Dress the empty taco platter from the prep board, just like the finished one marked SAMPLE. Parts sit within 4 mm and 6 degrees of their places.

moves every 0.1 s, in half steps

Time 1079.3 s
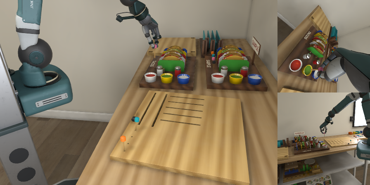C528 R512574508523593471556512582005t515532624i516559625m507543571e417478462

R495520613504482501500
R499530609504484501500
R502538608504484501500
R506546605504486501500
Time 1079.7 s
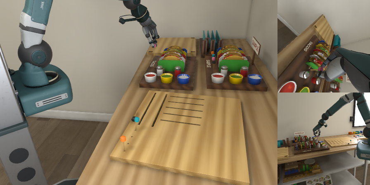C528 R512581530525594475546511588005t515532624i516559625m507543571e426482471

R509554599504488501500
R512558595504490501500
R513560591504492501500
R511554579502492500500
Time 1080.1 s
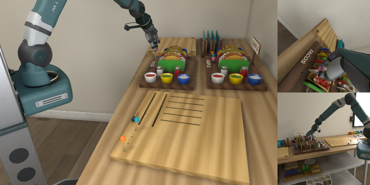C528 R515594550526594478540510591005t515532624i516559625m507543571e437490484

R510544563502494500500
R504534537
R500528514
R498516502
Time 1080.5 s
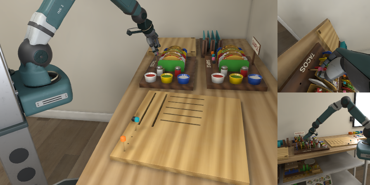C528 R516601556526594480538510592005t515532624i516559625m507543571e441496491

hold
hold
R500506500502500498500
R500512500502502498500
